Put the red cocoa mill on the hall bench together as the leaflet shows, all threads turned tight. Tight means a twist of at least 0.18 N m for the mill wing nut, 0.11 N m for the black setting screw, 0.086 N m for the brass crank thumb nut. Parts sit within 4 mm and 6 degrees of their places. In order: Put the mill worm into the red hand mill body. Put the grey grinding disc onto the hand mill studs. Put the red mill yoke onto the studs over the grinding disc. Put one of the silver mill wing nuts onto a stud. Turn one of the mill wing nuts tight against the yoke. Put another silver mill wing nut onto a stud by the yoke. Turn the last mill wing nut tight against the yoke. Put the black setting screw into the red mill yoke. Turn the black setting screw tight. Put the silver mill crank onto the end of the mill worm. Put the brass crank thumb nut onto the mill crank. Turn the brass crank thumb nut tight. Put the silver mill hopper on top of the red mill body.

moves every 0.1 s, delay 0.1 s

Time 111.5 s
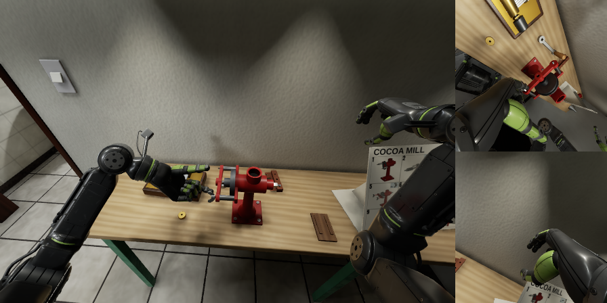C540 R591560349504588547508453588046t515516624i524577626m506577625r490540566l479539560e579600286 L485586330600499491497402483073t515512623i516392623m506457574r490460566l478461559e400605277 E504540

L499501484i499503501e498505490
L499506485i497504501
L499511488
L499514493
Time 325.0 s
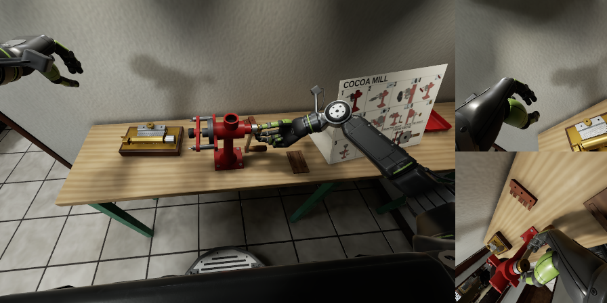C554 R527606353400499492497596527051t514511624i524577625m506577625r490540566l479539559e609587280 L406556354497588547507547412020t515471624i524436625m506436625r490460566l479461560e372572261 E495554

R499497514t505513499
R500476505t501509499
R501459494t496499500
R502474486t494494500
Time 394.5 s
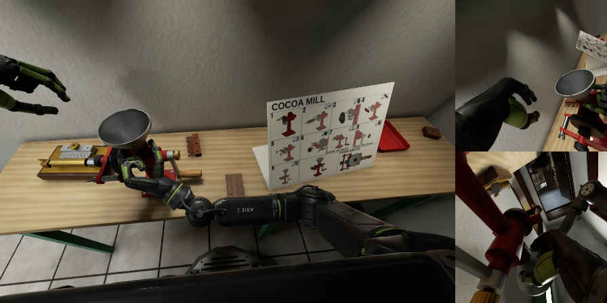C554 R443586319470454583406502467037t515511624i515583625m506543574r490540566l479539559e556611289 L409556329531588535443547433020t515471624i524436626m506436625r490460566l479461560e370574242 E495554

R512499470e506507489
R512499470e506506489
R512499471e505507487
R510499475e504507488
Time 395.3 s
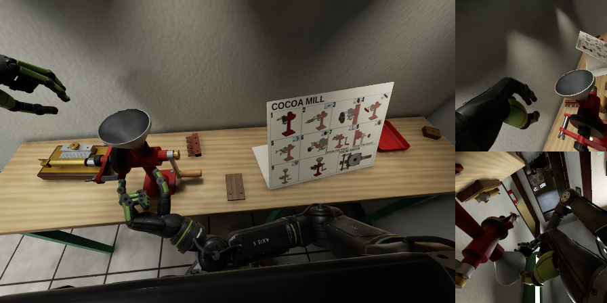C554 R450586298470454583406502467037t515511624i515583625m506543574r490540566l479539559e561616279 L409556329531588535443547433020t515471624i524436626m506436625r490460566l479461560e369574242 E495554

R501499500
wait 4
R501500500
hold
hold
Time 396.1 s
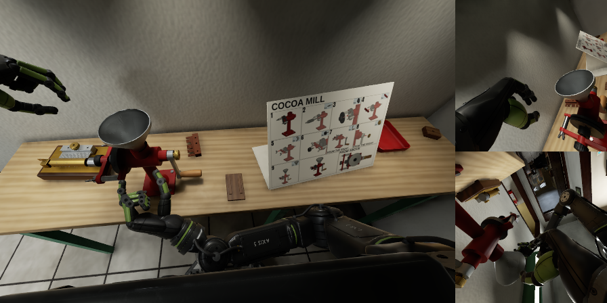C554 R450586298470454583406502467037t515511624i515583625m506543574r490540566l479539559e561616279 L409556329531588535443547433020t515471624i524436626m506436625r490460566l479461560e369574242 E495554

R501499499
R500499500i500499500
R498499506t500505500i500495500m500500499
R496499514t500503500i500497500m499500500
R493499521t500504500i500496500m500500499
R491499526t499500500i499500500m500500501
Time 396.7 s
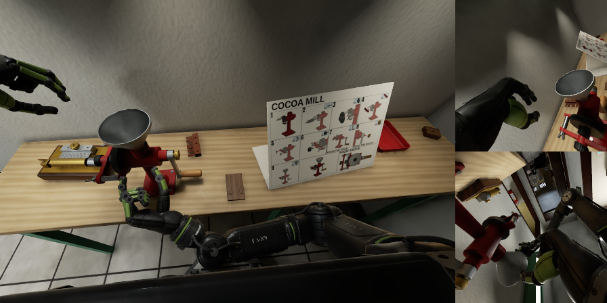C554 R449586302470454583406502467032t515514624i515579625m506543574r490540566l479539559e560615282 L409556329531588535443547433020t515471624i524436626m506436625r490460566l479461560e369574242 E495554

R490499528
R490499528t500499500i500501500e491491515
R491499527e491490515
R491499526
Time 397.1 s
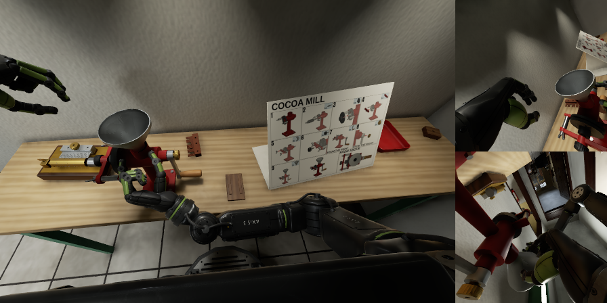C554 R444586315470454583406502467032t515514624i515579625m506543575r490540566l479539559e556611288 L409556329531588535443547433020t515471624i524436626m506436625r490460566l479461560e370574242 E495554

R493499521m500500499
R496499514
R499499506
hold
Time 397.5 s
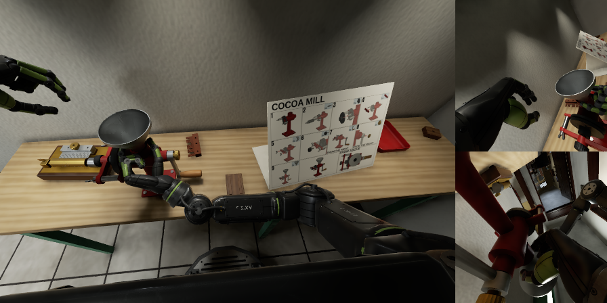C554 R441587323470454583406502467032t515514624i515579625m506543574r490540566l479539559e555610290 L409556329531588535443547433020t515471624i524436626m506436625r490460566l479461560e370574242 E495554

R501498499
hold
Rt500505500i500495500
hold
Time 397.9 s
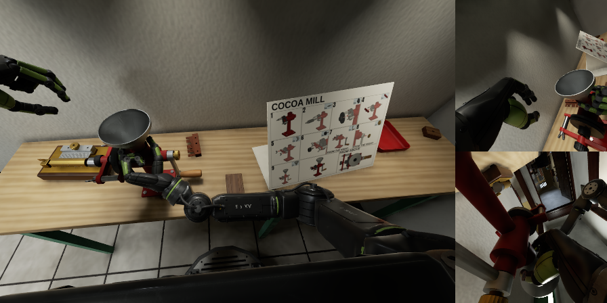C554 R441586323470454583406502467032t515514624i515579625m506543574r490540566l479539559e554609291 L409556329531588535443547433020t515471624i524436626m506436625r490460566l479461560e370574242 E495554

Rt500505500i500495500
Rt500504500i500495500
Rt500499500i500495500
Rt500499500i500499500
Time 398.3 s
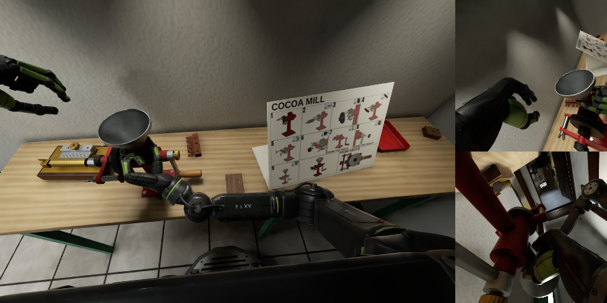C554 R441586323470454583406502467025t515519624i515573626m506543574r490540566l479539559e554609291 L409556329531588535443547433020t515471624i524436626m506436625r490460566l479461560e370574242 E495554

Rt500504499i500496499
Rt500509499i501493499m500500497r500500497l500500498
Rt500507499i501494499
Rt500505499i501496499m500500497r500500497l501500497
Ri500496499m500500497r500500497
Rt500506499i500494499m500500497l501500498
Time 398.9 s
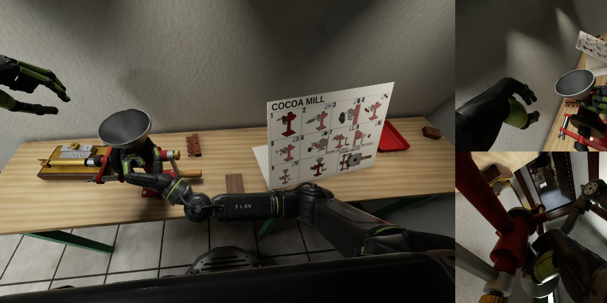C554 R441586323470454583406502467023t516520624i516572625m506543570r490540562l479539557e554609291 L409556329531588535443547433020t515471624i524436626m506436625r490460566l479461560e370574242 E495554

Rm500500497r500500497l500500498
Rm500500497r500501498l500500498
Rr500501498l500501498
Rt500507500i501493499m500501498
Rm500501498r499501498l500501499
Rt500507499l500501499
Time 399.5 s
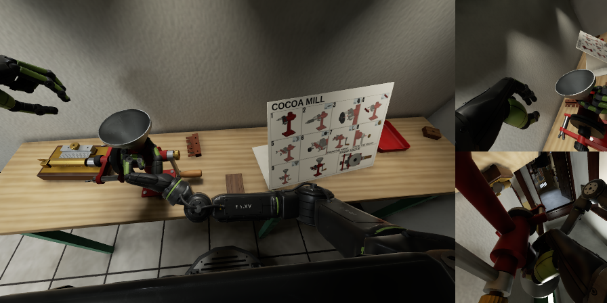C554 R441587323470454583406502467023t516520624i516571625m506544566r490541559l479540554e554609291 L409556329531588535443547433020t515471624i524436626m506436625r490460566l479461560e370574242 E495554

Ri500492499l500501499
Rt499508499m500500499r500501499l500501499
Rr500501499l500501499
Rt500508499
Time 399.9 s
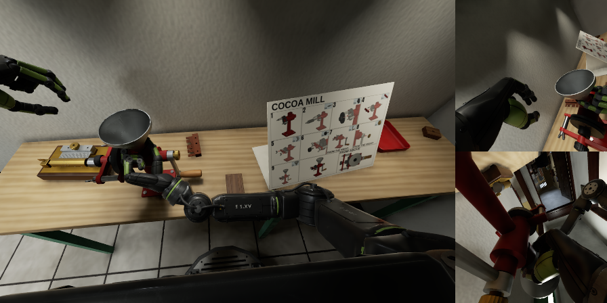C554 R441587323470454583406502467023t516520624i515571625m506544564r490542557l478541552e554609291 L409556329531588535443547433020t515471624i524436626m506436625r490460566l479461560e370574242 E495554

Rt500509498i501492498m500501499r500501499l500500499
Ri501491498
hold
hold
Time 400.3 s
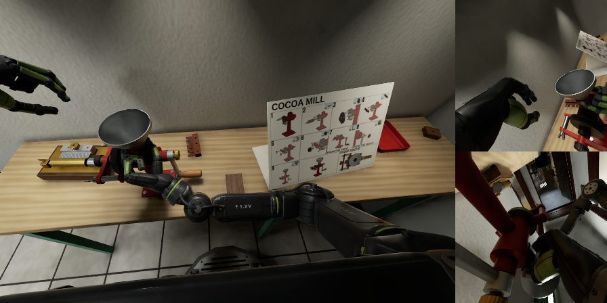C554 R441587323470454583406502467022t516521624i515571625m506545563r490543556l478542551e554609291 L409556329531588535443547433020t515471624i524436626m506436625r490460566l479461560e370574242 E495554

Ri501491498r500500499
Rt500509499
Rt500510498i501490498
hold
Rt500511498i501490498
Ri501489498
hold
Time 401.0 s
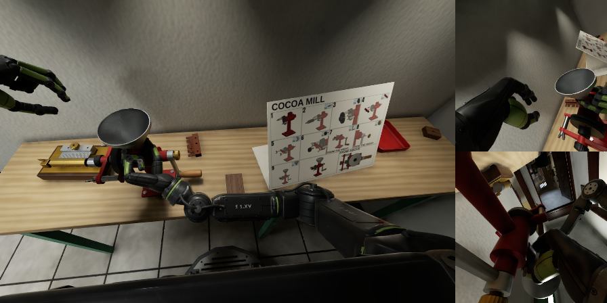C554 R441587323470454583406502467018t516523624i515568625m506545563r490543556l478541551e554609291 L409556329531588535443547433020t515471624i524436626m506436625r490460566l479461560e370574242 E495554

Rt499509498i501490498
Rt500505499i501495499
R501498499t500501500i500501500
Rt500498500i500503500
Rt500496500i500504500
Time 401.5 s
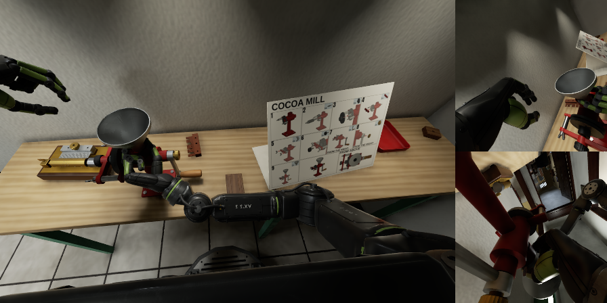C554 R441586323470454583406502467019t516523624i516568625m506545563r490543556l478541551e554609291 L409556329531588535443547433020t515471624i524436626m506436625r490460566l479461560e370574242 E495554

Rt500489500i500512500m500499503r500499502l500500501
Rt499487500i500513500m500499505r500497503l501499504
Rt499489500i500511500m500500506r500498506l500499503
Rt499497500i499504500m500500506r500499504l501498505
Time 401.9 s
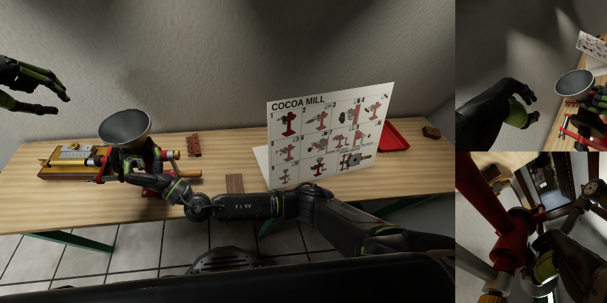C554 R441586323470454583406502467036t516512624i516581625m506544567r490541558l478541553e554609291 L409556329531588535443547433020t515471624i524436626m506436625r490460566l479461560e370574242 E495554

Ri499500500m500500505l500500503
Rm500499504r500501504l500500503
Ri500499500m500499503l500500502
Rr500500502
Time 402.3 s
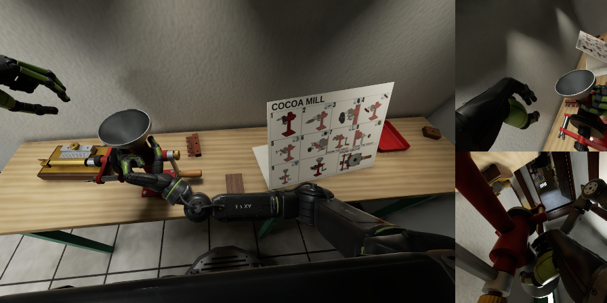C554 R441586323470454583406502467038t515511624i515583625m506544572r490541562l478540557e554609291 L409556329531588535443547433020t515471624i524436626m506436625r490460566l479461560e370574242 E495554

Rr500500502
Rr500499501l501500501
hold
Rr500499501
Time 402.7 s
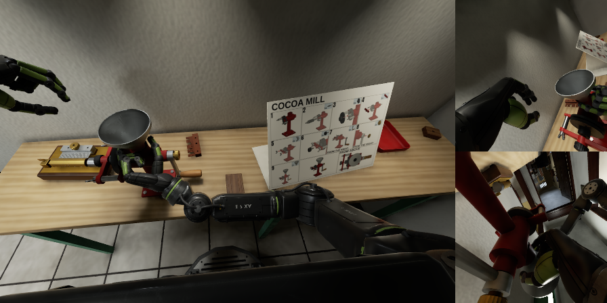C554 R441586323470454583406502467037t515511624i515583625m506543574r490541565l478540559e554609291 L409556329531588535443547433020t515471624i524436626m506436625r490460566l479461560e370574242 E495554

Rl500499501
hold
R503499495
R506499488
R509499480
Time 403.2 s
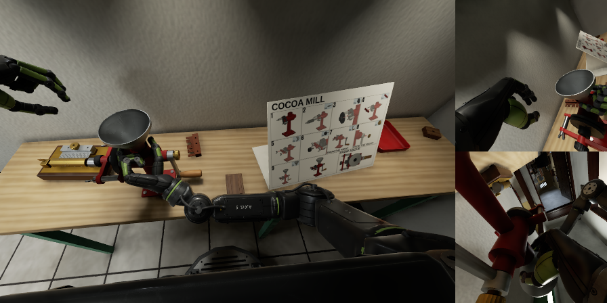C554 R442586321470454583406502467037t515511624i515583625m506543574r490540566l478539560e555610290 L409556329531588535443547433020t515471624i524436626m506436625r490460566l479461560e370574242 E495554

R511499475
R511499472e506507490
R511499470e506507489
R512499470e506508487
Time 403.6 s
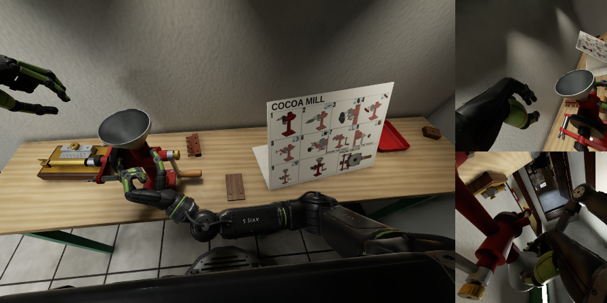C554 R446586309470454583406502467037t515511624i515583625m506543574r490540566l478539560e558613285 L409556329531588535443547433020t515471624i524436626m506436625r490460566l479461560e369574242 E495554

R512499471e506508486
R511499474e505507488
R508499481e503504491
R505499489
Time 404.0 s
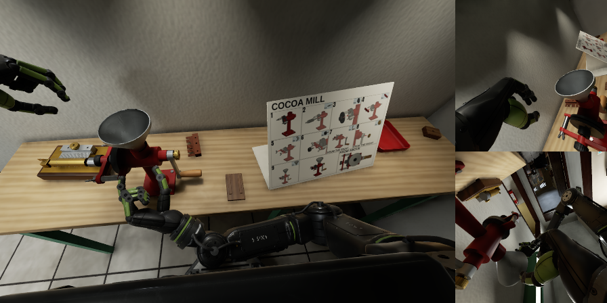C554 R450586299470454583406502467037t515511624i515583625m506543574r490540566l478539560e561616281 L409556329531588535443547433020t515471624i524436626m506436625r490460566l479461560e369574242 E495554

R503499495
hold
R501499500
hold
R501499495t500488500i500511500 Lt500512500i500488500m500488500
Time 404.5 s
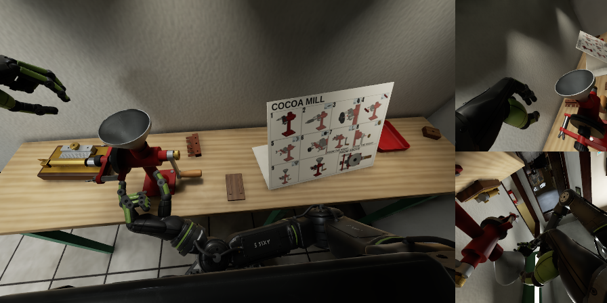C554 R450586297470454583406502467037t515511624i515583625m506543574r490540566l478539560e561616279 L409556329531588535443547433020t515471624i524436626m506436625r490460566l479461560e370574242 E495554

R502499485 Lt500523500i500478500m500478500
R503499478t500490500 Lm500480500
R503499476i500503500 Lt500513500
R503499482
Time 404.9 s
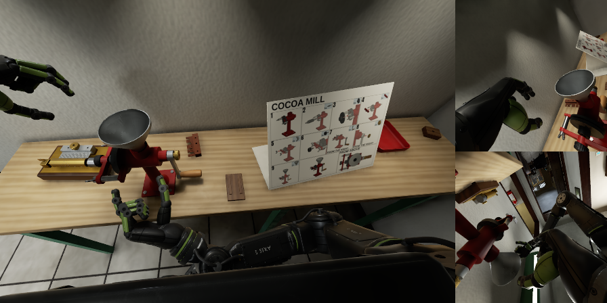C554 R451586292470454583406502467053t515500624i515593625m506543574r490540566l478539560e561618276 L409556329531588535443547433057t515489625i524417626m506417625r490460566l479461560e370574242 E495554

R502499491
Li500499500
hold
hold
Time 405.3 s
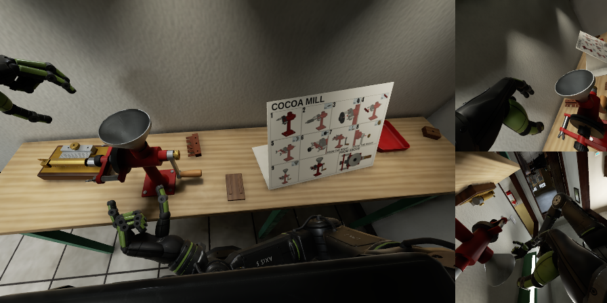C554 R451586287470454583406502467055t515499624i515594625m506543574r490540566l478539560e561619273 L409556329531588535443547433065t515494625i524414626m506414625r490460566l479461560e370574242 E495554

hold
R501499500
R501500500 L502498500
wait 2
R501499500
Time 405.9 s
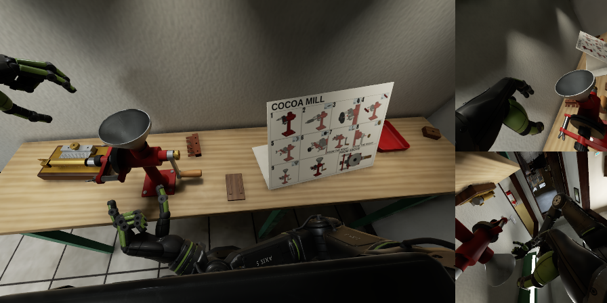C554 R451586287470454583406502467055t515499624i515594625m506543574r490540566l478539560e561619273 L409556329531588535443547433065t515494625i524413626m506414625r490460566l479461560e369574242 E495554

hold
hold
hold
hold
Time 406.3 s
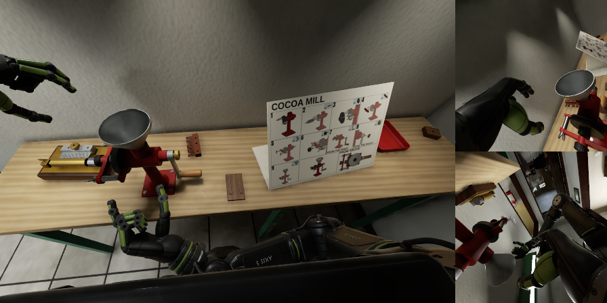C554 R451586287470454583406502467055t515499624i515594625m506543574r490540566l478539560e561619273 L409556329531588535443547433065t515494625i524413626m506414625r490460566l479461560e369574242 E495554

hold
hold
hold
hold
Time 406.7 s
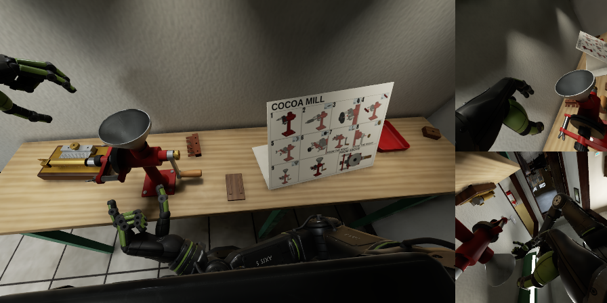C554 R451586287470454583406502467055t515499624i515594625m506543574r490540566l478539560e561619273 L409556329531588535443547433065t515494625i524413626m506414625r490460566l479461560e369574242 E495554

done
